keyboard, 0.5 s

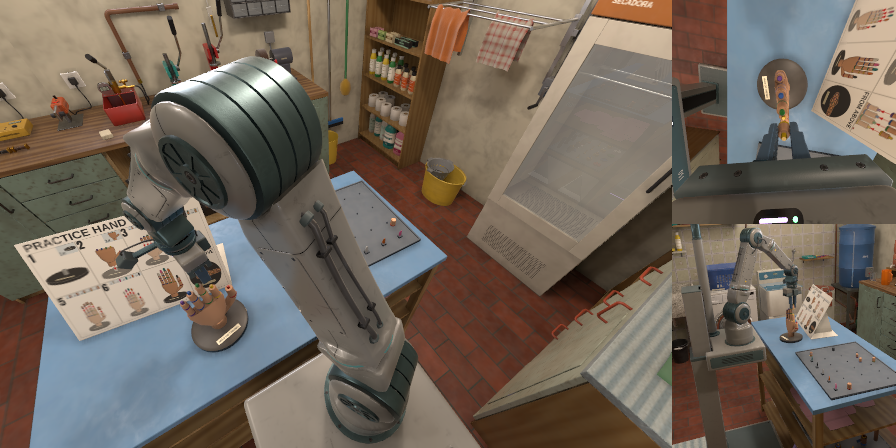R -314 540 334, 0 100 1, -72 -1 69, 16. Base. Camera 776, 0 74 68, 100 0 0

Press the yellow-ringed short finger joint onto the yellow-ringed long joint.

> d1 f27 w1 x15
